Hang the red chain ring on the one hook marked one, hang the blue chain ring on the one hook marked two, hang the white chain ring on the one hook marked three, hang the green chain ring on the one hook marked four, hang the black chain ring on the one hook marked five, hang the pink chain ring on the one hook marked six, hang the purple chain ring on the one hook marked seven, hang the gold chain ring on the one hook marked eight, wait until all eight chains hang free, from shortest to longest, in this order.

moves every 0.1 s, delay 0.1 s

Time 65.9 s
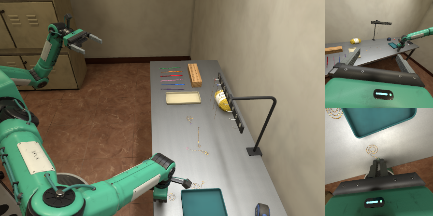C542 R500716358500600500490500401009e448614297 L417627502586517453452501412110e316693531

hold
hold
hold
hold
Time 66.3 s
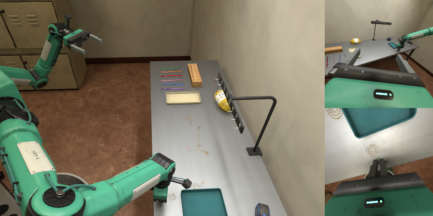C542 R500716358500600500490500401009e448614297 L417627502586517453452501412110e316693531

hold
hold
hold
hold
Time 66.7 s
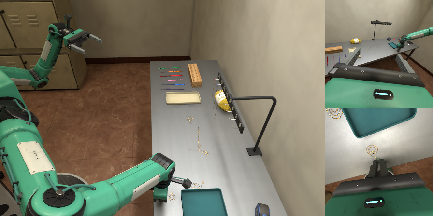C542 R500716358500600500490500401009e448614297 L417627502586517453452501412110e316693531

hold
hold
hold
R500500501
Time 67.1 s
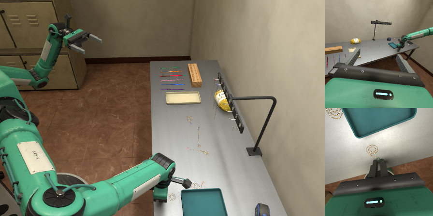C542 R500716358500600500490500401009e448614297 L417627502586517453452501412110e316693531

R501497502501499499500
R504490503501499497500
R507482504500499495500
R511475506499499492500
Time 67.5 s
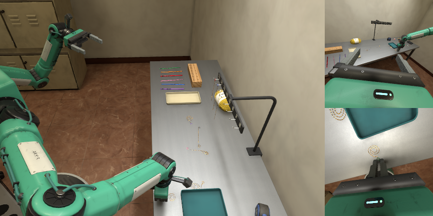C542 R501714359501600501491501400009e448614297 L418627502586517453452501412110e316693531

R516470507499499490500
R521464509499498487500
R524460511499497485500
R526457513499497484500
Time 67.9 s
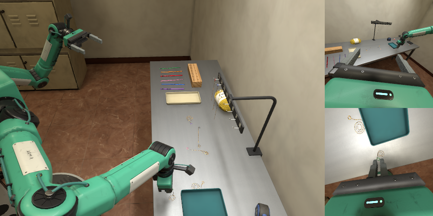C542 R508702362516599499493500400009e446612296 L417627502586517453452501412110e315693531

R526458515500497483500e500505499
R524459518500497483500
R521461520500497485500
R520462524500497487500
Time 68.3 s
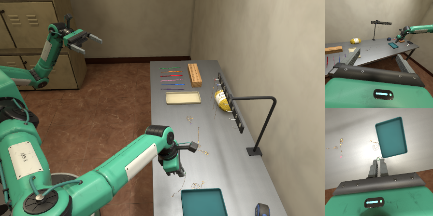C542 R520684368540592500498501400009e445612295 L417627502586517453452501412110e316694531

R518464528500497488500
R516466530500497491500
R514467532500498494500
R514468533500498497500
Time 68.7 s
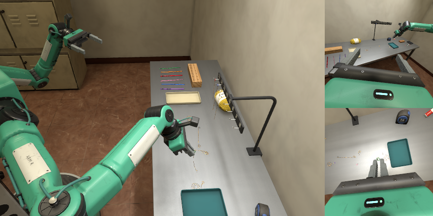C542 R528668380555584502503501400009e451619299 L417627502586517453452501412110e316694531

R514468535500497498500
R514469535500497499500
R513469534500497499500
R513468534500497497500e528526545
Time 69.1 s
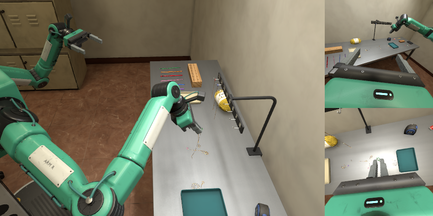C542 R535654395557582504507500400009e465634312 L418627502586517453452501412110e316694531

R513468534500497495500e525517546
R515471531500497493500
R515476525501498492500
R515481519501498491500
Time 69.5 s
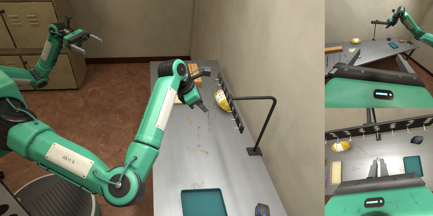C542 R542641410561579507512500401009e475642331 L418627502586517453452501412110e315693531

R514485515501498491500
R513489510501499492500
R510494505501499494500
R507497501
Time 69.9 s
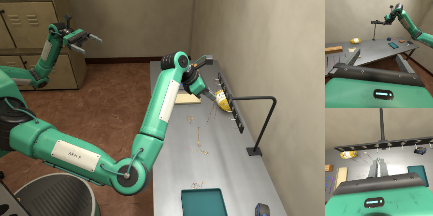C542 R549635417570571510514500401009e478644338 L417627502586517453452501412110e315693531

R504498500500499498500
hold
R499499500
hold
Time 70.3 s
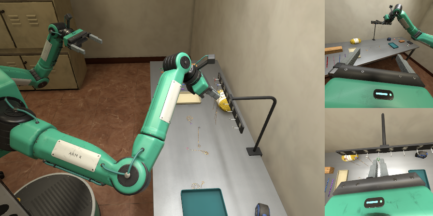C542 R552635417572568511515500401009e478644338 L418627502586517453452501412110e316693531

hold
hold
hold
hold
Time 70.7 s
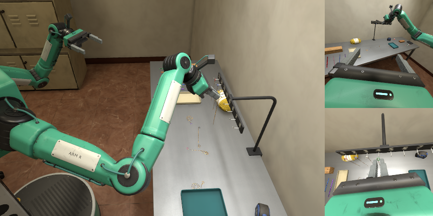C542 R552635417572568511515500401009e478644338 L418627502586517453452501412110e316693531

R498498499
hold
R498498500
hold
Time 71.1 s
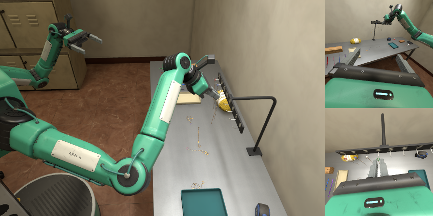C542 R552635417572568511515500401009e478644338 L418627502586517453452501412110e316693531

hold
hold
hold
hold
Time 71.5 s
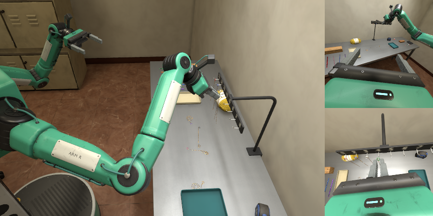C542 R552635417572568511515500401009e478644338 L418627502586517453452501412110e316693531

hold
hold
hold
hold
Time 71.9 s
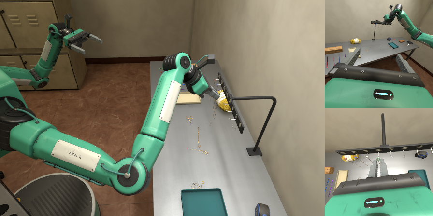C542 R552635417572568511515500401009e478644338 L417627502586517453452501412110e316693531

hold
hold
hold
hold
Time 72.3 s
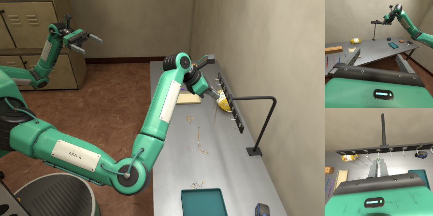C542 R552635417572568511515500401009e478644338 L417627502586517453452501412110e316693531

hold
hold
hold
R499500501
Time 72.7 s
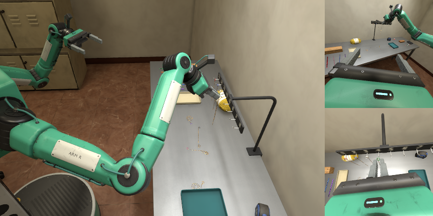C542 R552635417572568511515500401009e478644338 L417627502586517453452501412110e316693531

R501501501
R502501501
R503501500
R502502500
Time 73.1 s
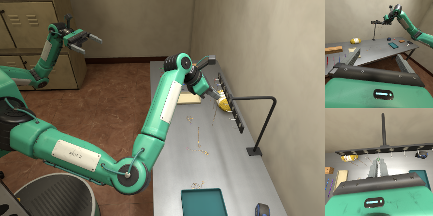C542 R553635418572568511515500401009e478644339 L418627502586517453452501412110e316693531

R501503499
R501503499
R501503499
R501502500
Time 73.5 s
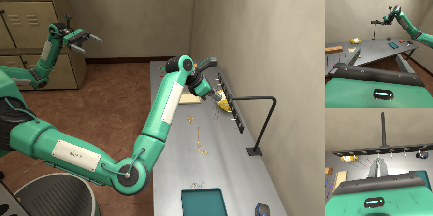C542 R554637417572568511515500401009e478644338 L417627502586517453452501412110e316693531

hold
R499499500
hold
hold
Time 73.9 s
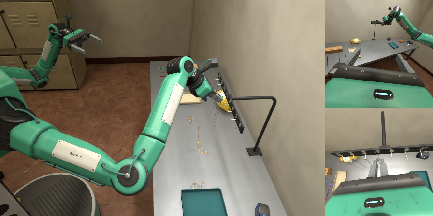C542 R555638417572568511515500401009e478645338 L418627502586517453452501412110e316693531

hold
hold
hold
hold
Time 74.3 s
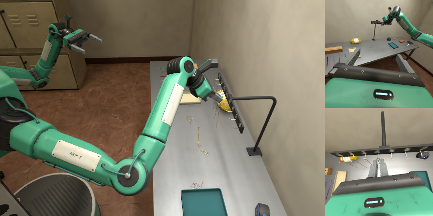C542 R555638417572568511515500401009e478645338 L418627502586517453452501412110e315693531

hold
hold
hold
hold
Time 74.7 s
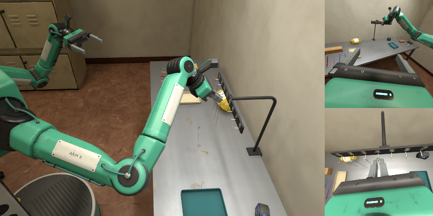C542 R555638417572568511515500401009e478645338 L417627502586517453452501412110e316693531

hold
hold
hold
hold
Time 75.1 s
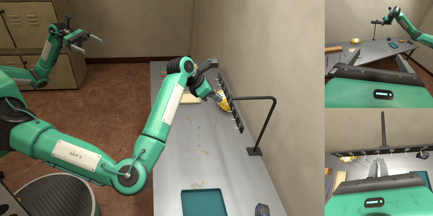C542 R555638417572568511515500401009e478645338 L417627502586517453452501412110e316693531

hold
R498498500500500500516
hold
hold
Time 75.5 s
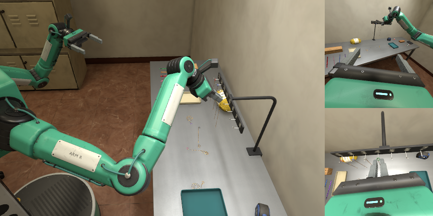C542 R555638417572568511515500401015e478645338 L418627502586517453452501412110e316693531

R499499500
hold
hold
hold
